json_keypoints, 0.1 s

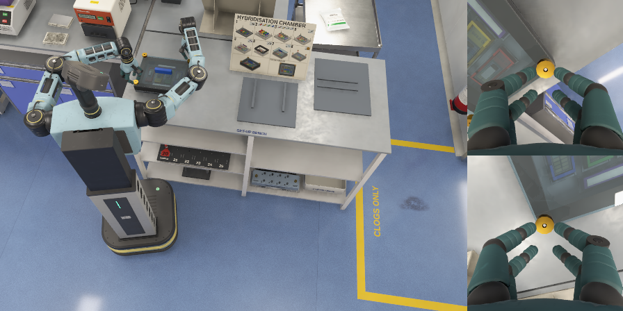R 577 -409 87, 0 0 -100, 56 83 0, 22, tips 19 -19 131, 19 20 131, -19 19 131, -19 -19 131. L 460 -103 87, 0 0 -100, -60 80 0, 22, tips 18 19 131, 19 -19 131, -19 -19 131, -19 19 131. Base. Camera -905 -412 1660, 48 -8 -88, -12 -99 3
{"right": {"points": [577.1, -409.5, 206.6, 564.7, -426.9, 86.6, 588.5, -391.9, 86.5], "thumb": [18.9, -19.0, 131.0], "index": [18.6, 19.6, 131.1], "middle": [-18.6, 18.7, 130.9], "ring": [-18.6, -18.7, 131.1]}, "left": {"points": [459.2, -103.1, 206.7, 446.9, -86.1, 86.7, 472.3, -119.6, 86.7], "thumb": [18.4, 19.0, 130.9], "index": [18.6, -19.2, 131.2], "middle": [-18.6, -18.8, 131.1], "ring": [-18.6, 18.7, 131.0]}, "base": [0.0, 0.0, 0.000]}

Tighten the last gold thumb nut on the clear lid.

{"right": {"points": [577.0, -409.5, 209.9, 564.6, -426.7, 90.0, 588.3, -392.0, 89.9], "thumb": [19.0, -18.9, 131.1], "index": [18.6, 20.1, 131.3], "middle": [-18.6, 19.1, 130.9], "ring": [-18.6, -19.0, 131.0]}, "left": {"points": [459.0, -102.9, 210.5, 446.7, -86.0, 90.5, 472.0, -119.4, 90.6], "thumb": [18.7, 19.6, 130.9], "index": [18.6, -19.6, 130.6], "middle": [-18.6, -19.2, 130.9], "ring": [-18.6, 19.0, 130.9]}, "base": [0.0, -0.1, 0.000]}
